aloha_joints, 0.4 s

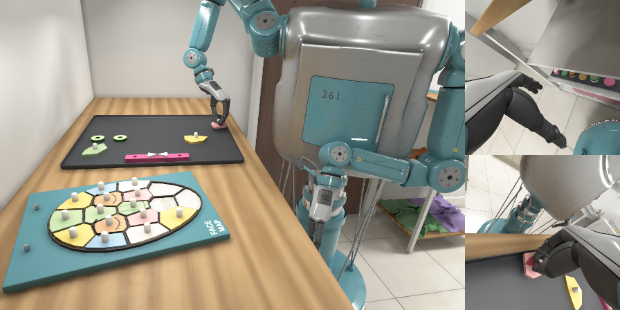R joints 54 145 -125 128 150 -45 -154, -5 -404 839, 0 0 -100, 34 94 0, 3, tips 15 36 125, 24 54 125, 6 55 126. L joints 16 10 -75 109 -20 -93 73, 267 -21 654, -14 0 -99, -99 0 14, 96, tips 15 12 123, 21 -106 124, 4 -106 125. Torso joints 239. Base. Camera 975 -53 1181, -87 -26 -42, -31 95 6
[0.279, 0.171, -1.306, 1.906, -0.353, -1.625, 1.273, 1.00, 0.015, 0.012, 0.123, 0.021, -0.106, 0.124, 0.004, -0.106, 0.125, 0.943, 2.538, -2.184, 2.231, 2.613, -0.783, -2.687, 0.03, 0.015, 0.036, 0.125, 0.024, 0.054, 0.125, 0.006, 0.055, 0.126, 0.239, 0.000, 0.000, 0.000]

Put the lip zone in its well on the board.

[0.278, 0.171, -1.306, 1.905, -0.353, -1.624, 1.273, 1.00, 0.015, 0.012, 0.123, 0.021, -0.106, 0.124, 0.004, -0.106, 0.125, 0.911, 2.506, -1.890, 2.135, 2.670, -0.957, -2.506, 0.00, 0.016, 0.045, 0.122, 0.023, 0.051, 0.124, 0.006, 0.050, 0.124, 0.240, 0.000, 0.000, 0.000]
